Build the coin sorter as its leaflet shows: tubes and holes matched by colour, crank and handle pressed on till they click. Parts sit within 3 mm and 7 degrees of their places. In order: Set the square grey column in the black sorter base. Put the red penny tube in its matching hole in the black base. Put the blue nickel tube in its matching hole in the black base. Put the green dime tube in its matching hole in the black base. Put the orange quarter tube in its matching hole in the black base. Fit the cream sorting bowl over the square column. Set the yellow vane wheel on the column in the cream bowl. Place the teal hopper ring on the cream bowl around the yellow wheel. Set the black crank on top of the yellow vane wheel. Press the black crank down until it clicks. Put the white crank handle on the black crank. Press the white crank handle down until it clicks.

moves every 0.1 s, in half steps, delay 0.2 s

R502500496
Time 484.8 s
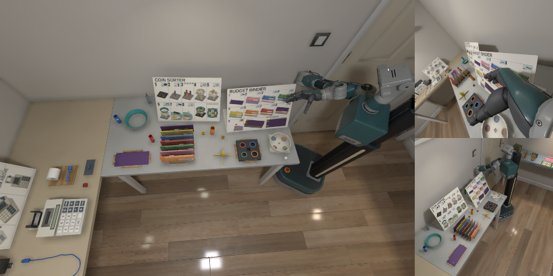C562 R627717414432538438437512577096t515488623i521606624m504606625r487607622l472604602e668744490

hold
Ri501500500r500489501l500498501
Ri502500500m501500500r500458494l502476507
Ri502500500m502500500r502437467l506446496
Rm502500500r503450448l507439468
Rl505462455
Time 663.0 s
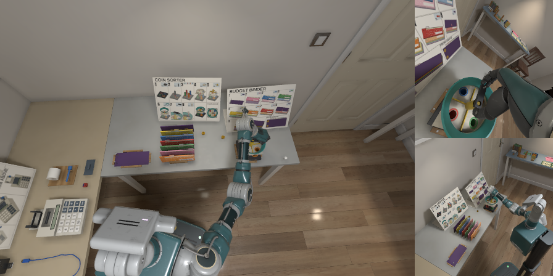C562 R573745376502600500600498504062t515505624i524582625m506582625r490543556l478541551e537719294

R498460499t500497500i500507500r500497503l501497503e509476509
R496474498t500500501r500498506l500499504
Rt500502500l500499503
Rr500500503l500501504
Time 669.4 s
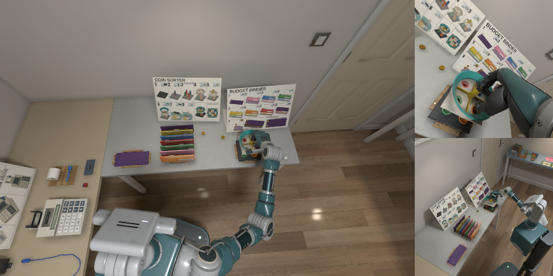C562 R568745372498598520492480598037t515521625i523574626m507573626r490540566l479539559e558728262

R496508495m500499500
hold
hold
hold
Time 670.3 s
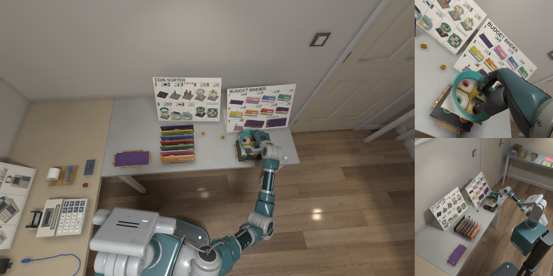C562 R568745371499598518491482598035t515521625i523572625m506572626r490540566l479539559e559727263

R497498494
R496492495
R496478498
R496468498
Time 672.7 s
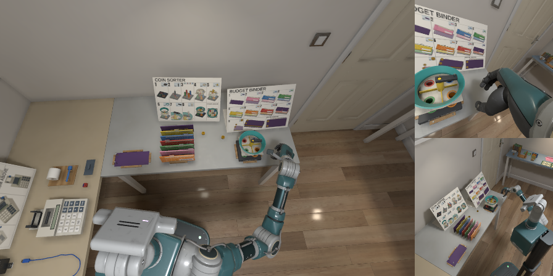C562 R593738352482594530562487577036t515521625i523572625m506573626r490540566l479539559e563730247

R526510480510532512500
R526512480511532510500
R525514482512532508500
R524516483512532508500
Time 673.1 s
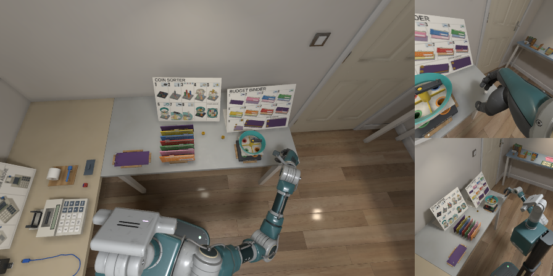C562 R599740348483590541580489558036t515521625i523572625m506573626r490540566l479539559e560733243

R525518486512532508500
R526522489512532508500
R525526491512534506500
R522528491513534505500
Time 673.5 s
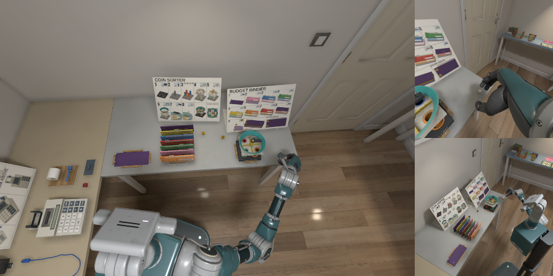C562 R606744346488585552593491536036t515521625i523572625m506573626r490540566l479539559e556738242

R520528497514532503500
R521532499514532503500
R521536504514532503500
R519538507514532503500
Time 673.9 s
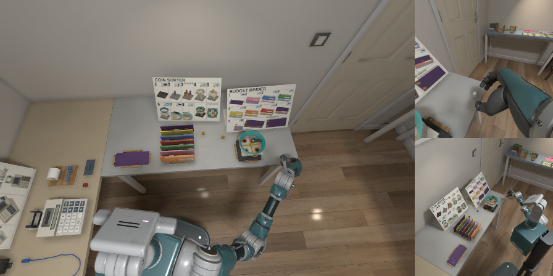C562 R612750345499578562599492512036t515521625i523572625m506573626r490540566l479539559e549744244

R517542511515534501500
R515548515516534499500
R514554521514530498500
R513560527512526499500
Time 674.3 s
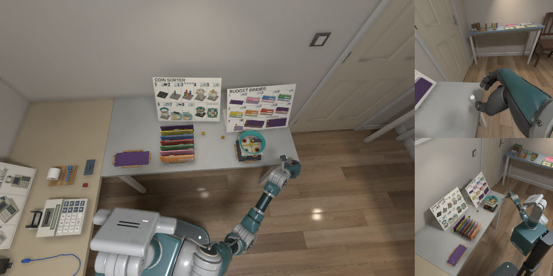C562 R617758347513571569599495487036t515521625i523572625m506573626r490540566l479539559e540749250

R510554528507516499500
R506542523
R503522513
R498506504
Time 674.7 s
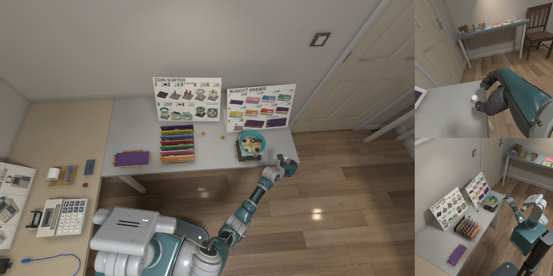C562 R621770353524566571596496471036t515521625i523572625m506573626r490540566l479539559e533749260

hold
hold
R501506503t500503500i500498500m500497500
R503516508t501505499m500498499
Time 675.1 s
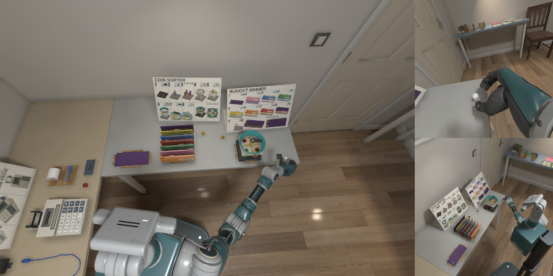C562 R621772354524566571596496471036t515521625i523572625m506573626r490540566l479539559e533749262

R504526513t501514497i500494499m500493498r500500498l500500498e511486514
R505528516502502501500t500502500i500499500m500499500r500500501l500500501e512484520
R506524514t500508498i500497499m500496499r500500499l500500499
R502520510t499494501i500501501m500501501r500500501l500500501
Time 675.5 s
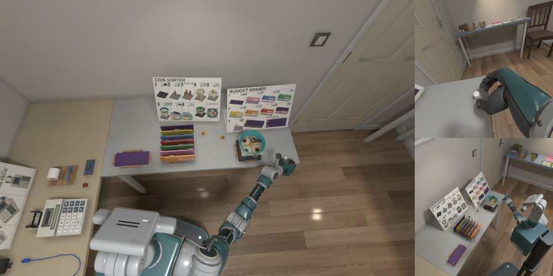C562 R622777357524566571596496471023t516530623i523568625m506568624r490540565l479539559e533747264

R499508506
R497502501m500502501
Rm500502501
Rm500502501
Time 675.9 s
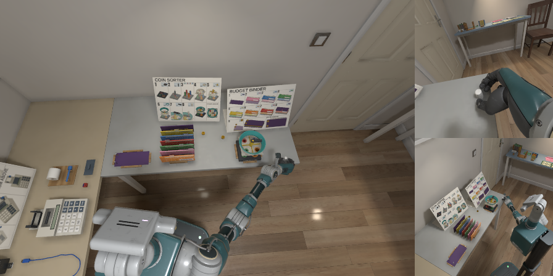C562 R623780359525565572595496470027t515526624i523569626m506567625r490540566l478539559e534745267

Rt501503501i500496500m500499501
Rt501505501i500494500m500496501
Rt500505500i500494500
Rt500506500i500493500m500495500
Rt500506500i500493500m500494500
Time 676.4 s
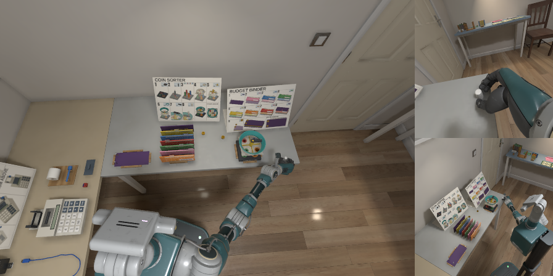C562 R623780359525565572595496470022t515528625i523565626m507566626r490540566l478539560e534745267

Rt500505500i500493500m500494500
Rt500501499i500498499m499494499
Rm499493499
Rm499494499
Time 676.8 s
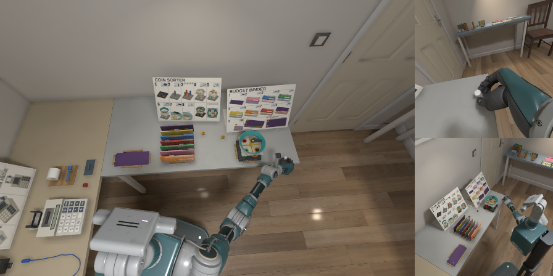C562 R623780359525565572595496470013t515532625i524560627m507561626r490540566l478539560e535745268

Rm500494500
Rm500494500
Rm500494500
R496502498t501505499i499497499m499499499
